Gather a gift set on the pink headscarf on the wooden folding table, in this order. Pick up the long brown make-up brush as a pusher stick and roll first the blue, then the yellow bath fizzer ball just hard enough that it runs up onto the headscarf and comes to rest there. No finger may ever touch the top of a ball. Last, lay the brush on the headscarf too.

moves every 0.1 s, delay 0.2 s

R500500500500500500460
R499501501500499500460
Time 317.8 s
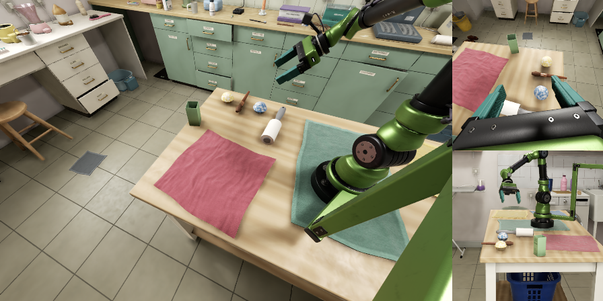C553 R548579397428568515510489599094e597506319

R498503502500497499460
R496507504501495497500
R493510507502492496500
R490514510502488495460
R489516512502486493471
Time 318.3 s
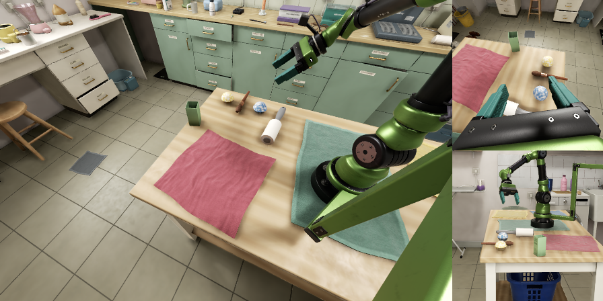C553 R546582399429570510502488599068e596507324

R488518513502485493500
R488518513503485493500
R488518513503485493500
R489518513503485493500
R489518513503484493500
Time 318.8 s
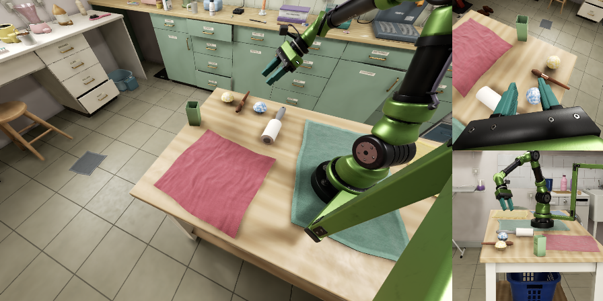C553 R539592406439579494472485595039e592512342

R489517514503484493500
R489517514502485493500
R489518513502485492500
R490518514503485492500
R489517514503485493500
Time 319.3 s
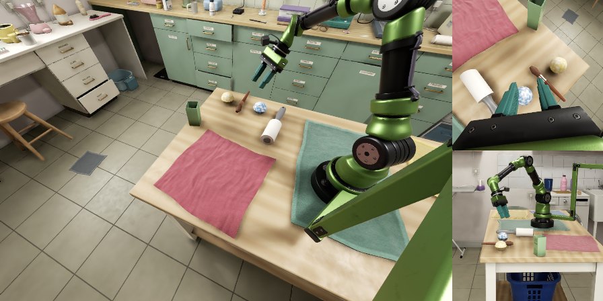C553 R533602413455587481442488581039e584522357

R489517514503485493500
R490518515503485493500
R490518515503485493500
R490517515503485493500
R490516514502486494500
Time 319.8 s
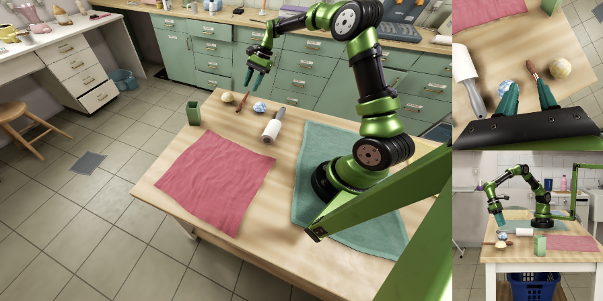C553 R527612422474593475420493560039e574536368

R491514512502488495500
R494510509502491496500
R496506506501494497500
R498503503501497499500
hold
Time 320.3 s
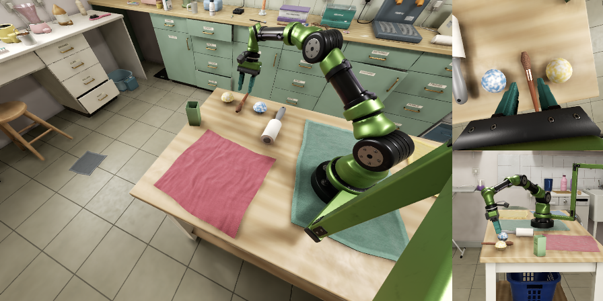C553 R523618427488596474409500542039e566551374

R499500500500500500500
hold
hold
R500501500
R500505500
R501510500500499500500
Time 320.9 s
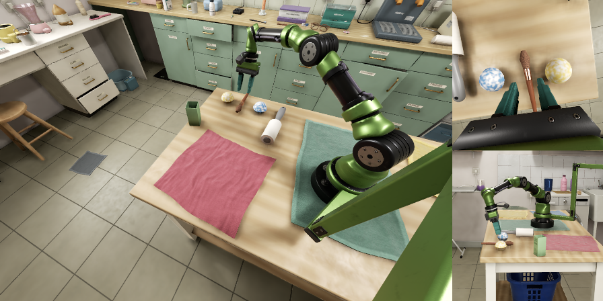C553 R523619428489596475409500541039e566552374

R501519501
R500527501500499500500
R500528500500499500500
R499525499500499500500
R499519499
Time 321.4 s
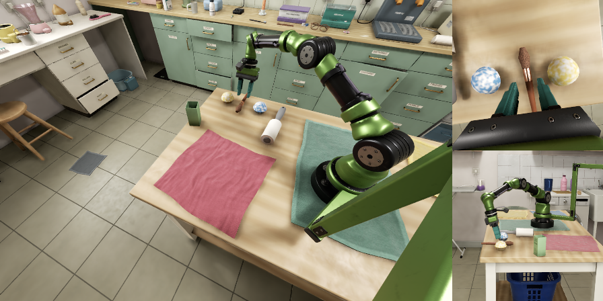C553 R523628428489596474408500539039e565556376

R500513499
R500506500
hold
hold
R500500500500500500460
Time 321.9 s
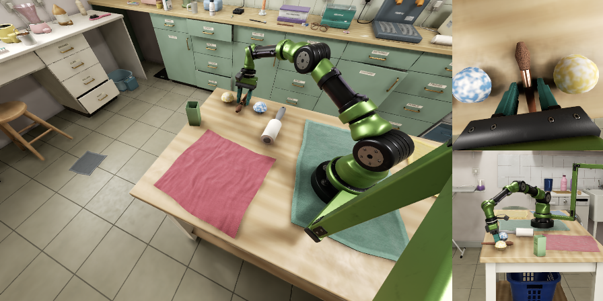C553 R523636427489596474408500539039e565558377

hold
hold
hold
hold
hold
hold
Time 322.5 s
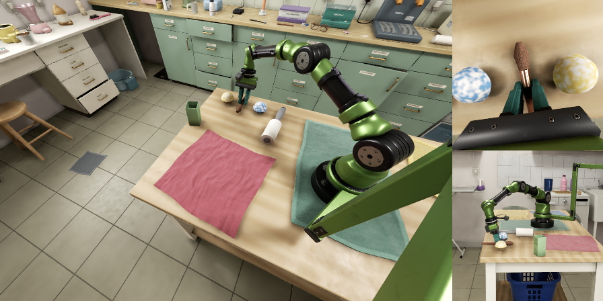C553 R523636427489596474408500539021e565558377

hold
R501495500501500500500
R503489500
R507479501502500499500
R512470502504500498500
R520464505507500497500
R527462509510501495500
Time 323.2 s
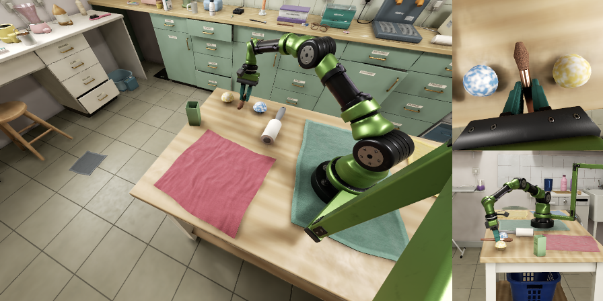C553 R526627428491597478408500539021e567551374

R532468514513501494500
R535476518515501493500
R537484519516501493500
R536490518515501493500
R531497516513501494500
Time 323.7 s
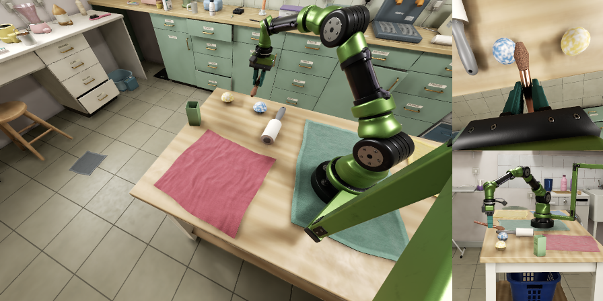C553 R544612436501600504409499540021e572533365

R525502513511501495500
R517505508508501496500
R509506504505500498500
R504504501502500499500
R501501500
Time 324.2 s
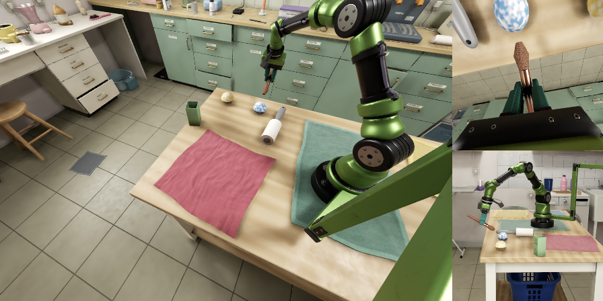C553 R556613442509597522409499542021e574529361

hold
hold
R500505500
R500512499
R499521498e500506506
R498527497e499508507
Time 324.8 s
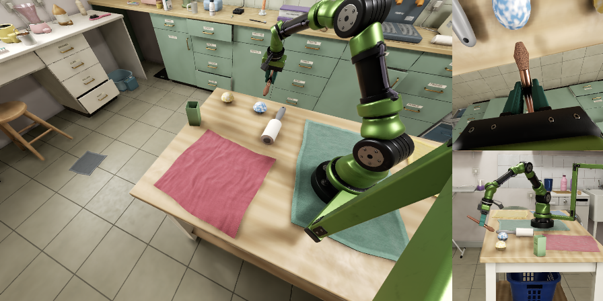C553 R556615442510597522409499542021e574529361

R496523490500500499500
R492516482
R489507477
R488502474
R487500473
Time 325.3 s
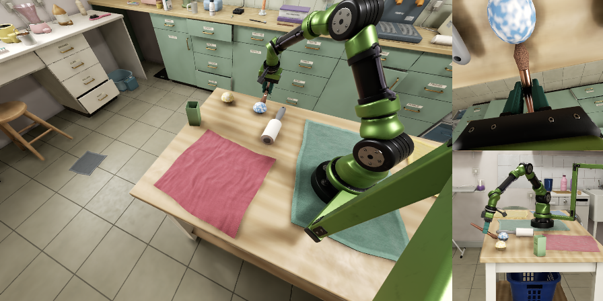C553 R553626435510597522409500542021e571529360

R488500474
R488500473
R487500473
R487500473
R488500474
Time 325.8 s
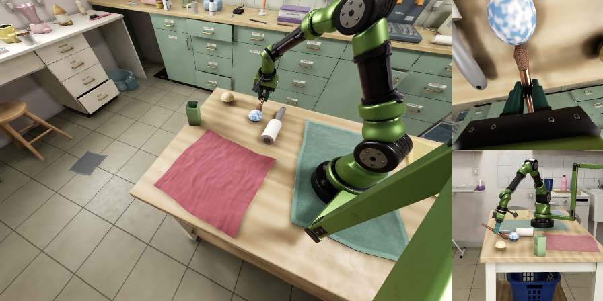C553 R546626420510597522409500542021e569524351

R488499474
R488500473499500500500
R487500473
R487500474
R488500474
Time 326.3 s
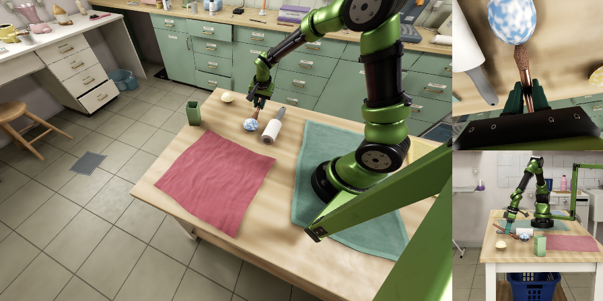C553 R539626405510597522409500542021e567520343

R488500473
R487500474
R488500475
R491500480
R494500487
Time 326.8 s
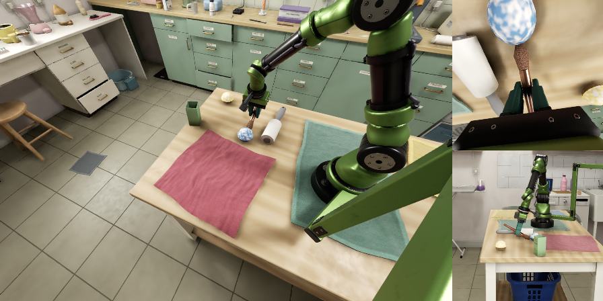C553 R532626390510597522409500542021e565517335

hold
R499500498
hold
R500500500
R498496495
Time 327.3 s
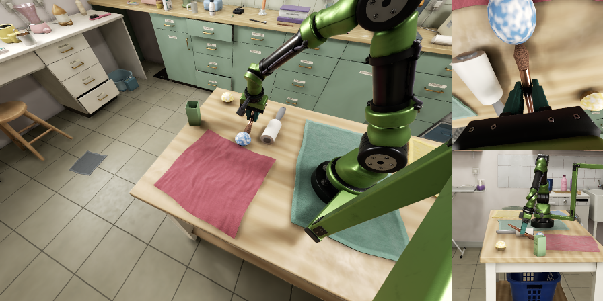C553 R531626386510597521409500542021e565517334

R485476470
R471457440
R463457420
R463467416
R475475443
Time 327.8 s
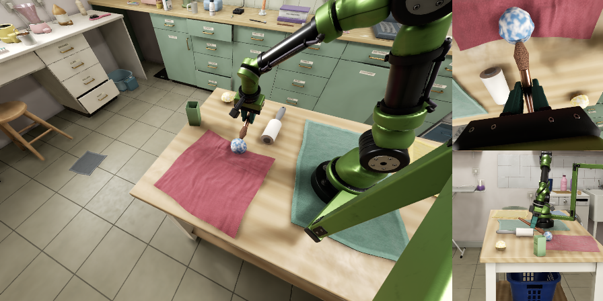C553 R520611364510597522409500542021e571512321

R489480476
R497488493
hold
hold
hold
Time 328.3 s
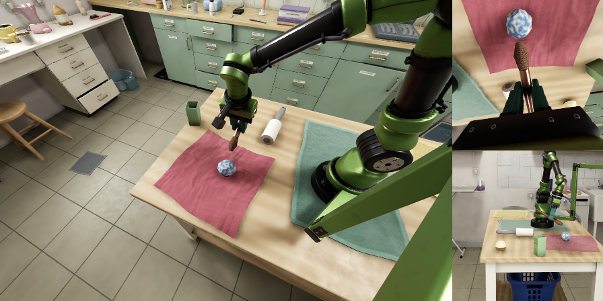C553 R513602348510597521409500542021e574510317

hold
hold
hold
hold
R501500505500502500500
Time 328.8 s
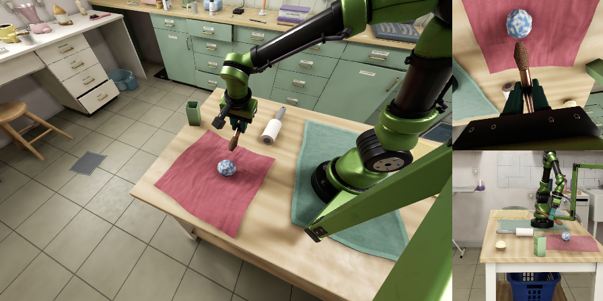C553 R513603348510597521409501542021e573510317

R503500511500505501500
R506500520499509501500
R508500528499513501500
R510501535498517502500
R511501540498520502500
R511501542498521502500
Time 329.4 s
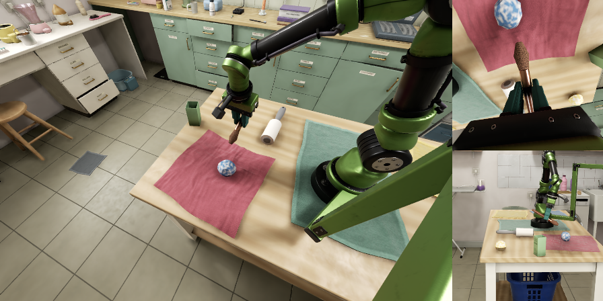C553 R516603358512598518417500556021e572511320

R511501541499521502500
R510501540499521503500
R509501539499521503500
R508501538499521502500
R507502537499521503500
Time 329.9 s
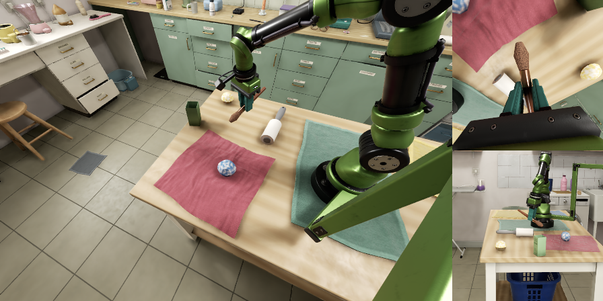C553 R522603381513599509447499585021e567515330

R506502537499520503500
R505502537499521503500e493514524
R503502536500521503500e494515525
R502502535500521503500
R501502536500521503500
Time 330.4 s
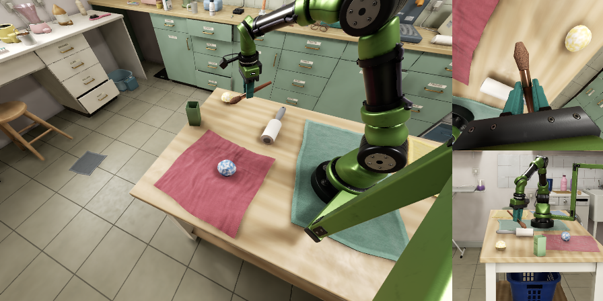C553 R525604402510599502485500599021e562523342

R500502536501520503500
R499505535501520503500
R497510535501521503500
R496516535501520503500
R496519533502519503500
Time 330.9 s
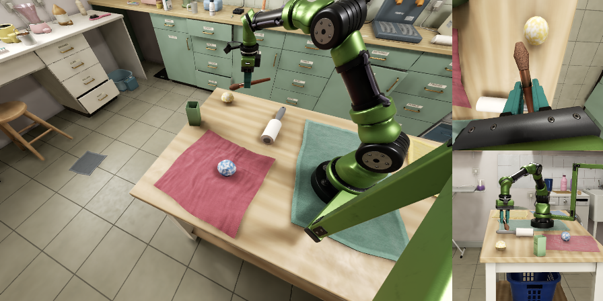C553 R525606422505600499525500597021e557536357

R496520529502516503500
R496518524501513502500
R497513517501509501500
R498508510501506501500
hold
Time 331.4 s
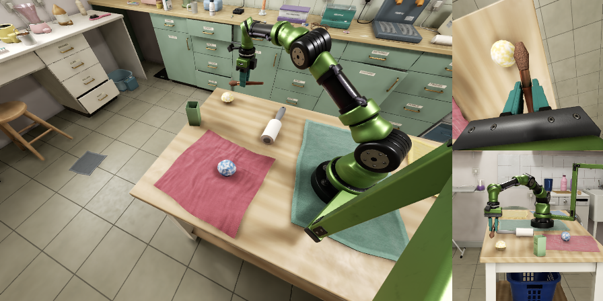C553 R523616438500600499554500584021e556552368

R499501501
hold
hold
R500505500
R500512500
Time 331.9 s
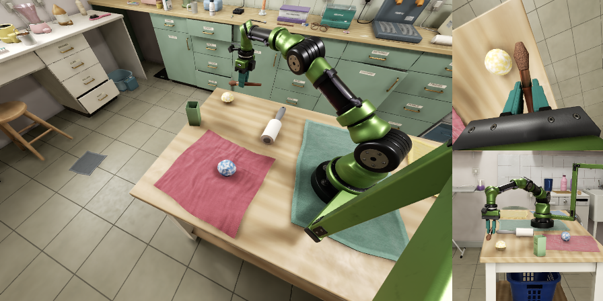C553 R522618439500600500557500582021e556554369

R500522499
R499528498
R495522493500495500500
R490513488500490499500
R486505486500488500500
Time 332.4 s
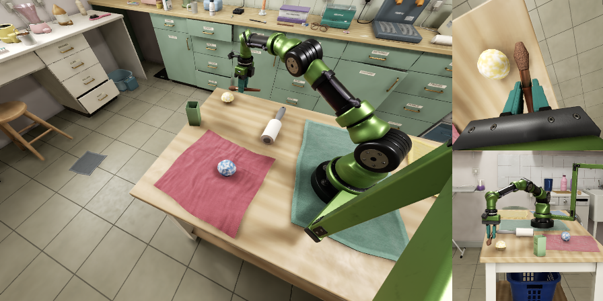C553 R522628439500600500556500583021e554556369

R486501485500486500500
R487499485500485500500
R487499484500484500500
R489500485500483500500
R490500485499482500500
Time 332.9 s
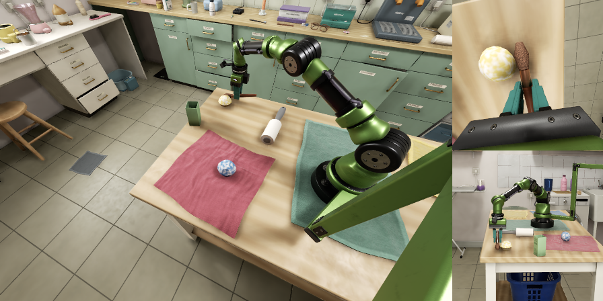C553 R515630431500600500532500595021e551552364

R492500485499482500500
R492500484500482500500
R493500484500482500500
R495500484500483500500
R497500484500483500500
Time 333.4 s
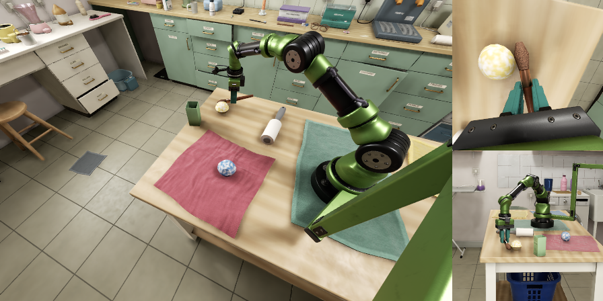C553 R510630422500600500498500600021e550547360

R497499483500482500500
R498500482500482500500
R499500482500482500500
R501500483499482500500
R502500484499482500500
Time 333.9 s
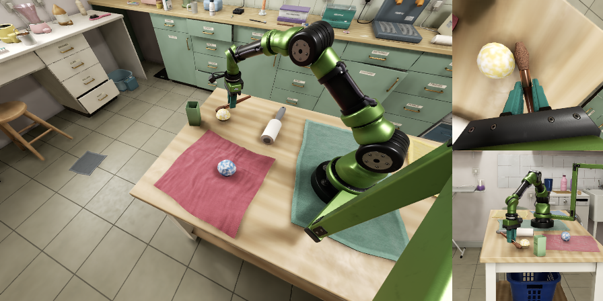C553 R508630412500600500464500593021e552540355

R503500486500484500500
R502500487500487500500
R502500491500491499500
R501499494500494499500
hold
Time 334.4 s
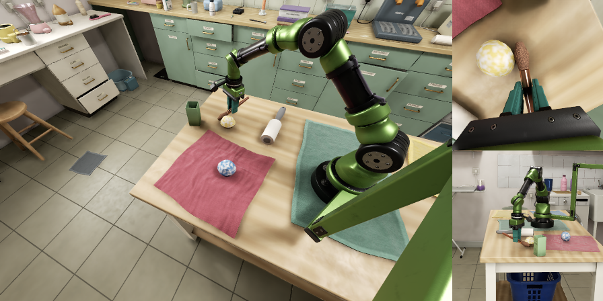C553 R509630404500600500438500579021e554535352

hold
hold
R497498503
R496495507501499499500
R500492513503496497500
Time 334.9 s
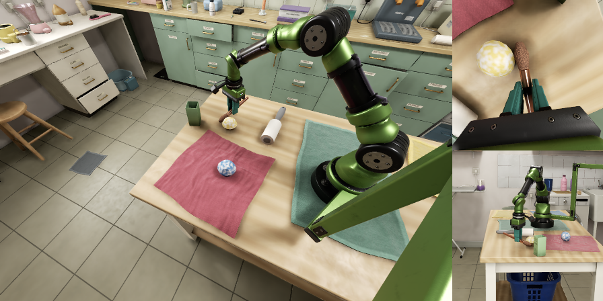C553 R509629404501600500436501576021e554535352

R504489519504493496500
R510489521505489496500
R516491519506487495500
R518496510507486495500
R518501501507486495500
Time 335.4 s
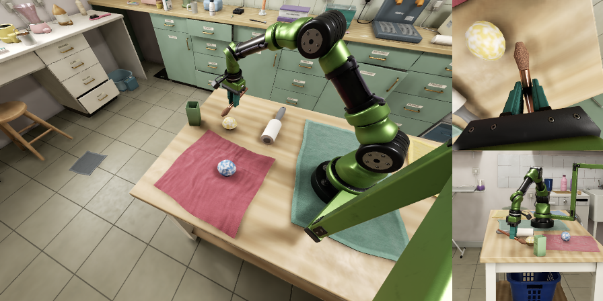C553 R513624413507599509424500565021e554536353

R515504493506488495500
R509504487505491496500
R500502481503495498500
R491501477
R487501476
